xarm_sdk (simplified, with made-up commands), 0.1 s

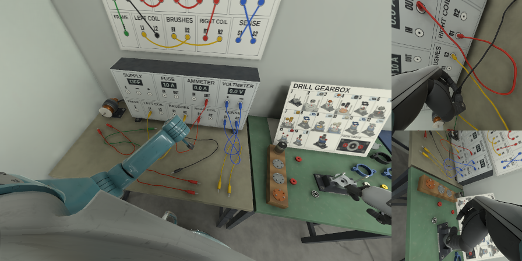R 376 -371 163, 30 -26 -92, 66 75 0, 11, tips 18 28 106, 17 66 108, 6 43 74. L 458 303 82, -9 51 -85, -98 -19 -1, 2, tips 18 -34 107, 19 -57 108, 6 -45 63. Base. Head 21 51. Camera 110 27 617, 59 23 -77, 36 -93 0
right.set_servo_cartesian([375.7, -371.5, 162.5, 179.8, 23.1, 138.9])
right.set_gripper_position(99)
right.move_thumb(17.9, 28.2, 106.4)
right.move_index(17.4, 65.7, 107.8)
right.move_middle(6.4, 43.0, 73.6)
left.set_servo_cartesian([458.4, 303.1, 81.8, -179.6, 31.4, -79.0])
left.set_gripper_position(18)
left.move_thumb(17.9, -33.9, 106.6)
left.move_index(18.6, -57.0, 107.8)
left.move_middle(6.4, -44.8, 62.8)
base.move(0.0, 0.0, 0.0)
head.move(21.2, 50.5)

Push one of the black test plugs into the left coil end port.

right.set_servo_cartesian([375.9, -371.1, 162.6, 179.8, 23.1, 138.9])
right.set_gripper_position(100)
right.move_thumb(18.4, 28.3, 106.7)
right.move_index(17.4, 65.7, 107.1)
right.move_middle(6.3, 43.3, 73.5)
left.set_servo_cartesian([458.7, 303.9, 82.2, -179.6, 31.4, -79.2])
left.set_gripper_position(0)
left.move_thumb(18.7, -38.9, 104.5)
left.move_index(19.5, -52.1, 105.5)
left.move_middle(6.4, -44.5, 63.4)
base.move(0.0, -0.1, 0.0)
